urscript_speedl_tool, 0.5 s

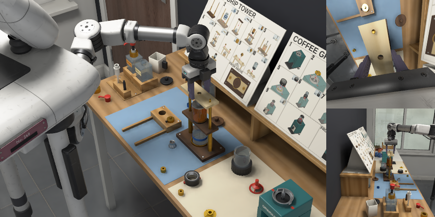R 69 1084 1436, 0 100 0, 85 0 53, 53. Camera 1329, -3 62 78, 100 5 0

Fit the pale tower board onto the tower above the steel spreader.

speedl(in_tool([0.000, 0.000, 0.000, 0.00, 0.00, 0.00]), a=5)
rq_move(104)
